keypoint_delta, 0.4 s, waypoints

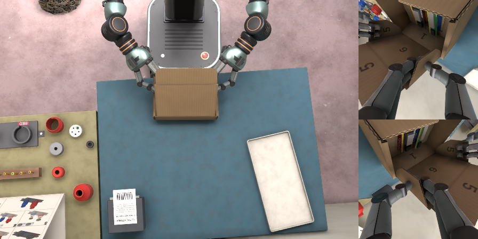R -71 1163 291, 59 36 -72, 75 -58 31, 1, tips 0 -21 144, 12 -5 144, -12 0 146. L 114 1162 292, -58 36 -73, 75 59 -30, 2, tips 0 22 144, 12 5 144, -12 0 146. Base. Camera 2161, 0 99 15, 100 0 0

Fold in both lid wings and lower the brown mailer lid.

R499532511504466487498474488t500521491i500486491m500481488 L500533511497464488504472489t500481493i500513491m500518489 B500500500
